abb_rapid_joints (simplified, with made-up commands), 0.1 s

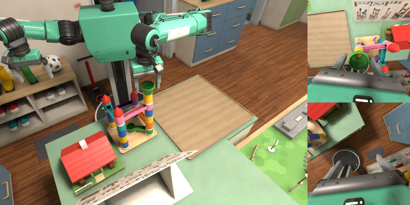R joints 142 66 -120 117 -64 98 -132, 451 -353 1071, 0 0 -100, 0 -100 0, 110. L joints 111 24 -92 79 107 -100 60, 643 100 1081, 0 0 -100, 7 -100 0, 74. Torso joints 528. Base. Camera 1192 1 1561, -68 15 -71, 23 97 -1
T_ROB_R: MoveAbsJ [141.8,66.3,-119.6,117.3,-64.4,98.0,-132.4], v10, fine, tool0;
T_ROB_R: g_MoveTo 110.0;
T_ROB_L: MoveAbsJ [110.7,23.8,-91.5,78.9,107.1,-100.0,60.1], v10, fine, tool0;
T_ROB_L: g_MoveTo 73.8;
Set_torso [528.1];
Set_base [0.0,0.0,0.0];

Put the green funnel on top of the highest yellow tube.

T_ROB_L: MoveAbsJ [110.9,23.6,-91.4,78.4,107.2,-100.3,60.0], v20, fine, tool0;
